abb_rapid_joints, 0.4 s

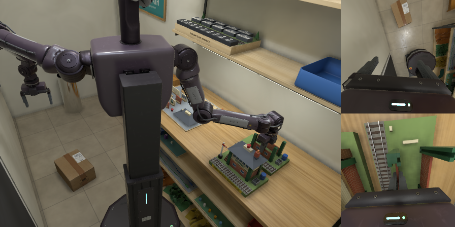R joints -8 18 122 73 -38 -94 -101, -111 -656 54, 1 0 -100, 32 -95 0, 4. L joints -49 121 12 95 -48 17 119, 436 461 174, 0 0 -100, 0 -100 0, 110. Torso joints 860. Base. Camera -814 142 941, 76 -28 -59, -31 -95 5
T_ROB_R: MoveAbsJ [-8.0,18.3,122.2,72.9,-38.2,-93.5,-100.7], vmax, fine, tool0;
T_ROB_R: g_MoveTo 4.2;
T_ROB_L: MoveAbsJ [-48.7,121.3,12.4,95.1,-48.0,16.8,118.5], vmax, fine, tool0;
T_ROB_L: g_MoveTo 110.0;
Set_torso [860.1];
Set_base [0.0,0.0,0.0];

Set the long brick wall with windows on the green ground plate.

T_ROB_R: MoveAbsJ [-8.2,18.2,122.2,72.6,-38.1,-93.2,-100.7], vmax, fine, tool0;
T_ROB_R: g_MoveTo 20.2;
T_ROB_L: MoveAbsJ [-48.6,121.3,12.4,95.1,-48.1,16.8,118.6], vmax, fine, tool0;
Set_base [0.1,0.0,0.0];
